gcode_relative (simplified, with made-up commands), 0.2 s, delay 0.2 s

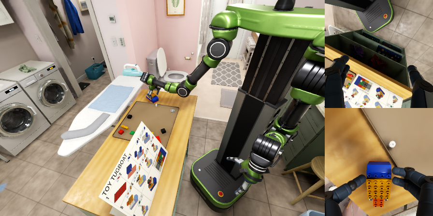R 281 -698 66, -1 1 -100, 98 20 -1, 52, tips 0 -35 133, 12 34 134, -12 35 134. L 360 210 164, 4 -39 -92, 56 77 -31, 126, tips 0 75 145, 12 -74 147, -12 -74 147. Base. Camera 787 325 880, -37 -66 -65, -84 54 -6

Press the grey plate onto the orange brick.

T1 G91 G1 X-9.8 Y43.9 Z-1.2 A0.2 B0.3 C9.5 S53.3
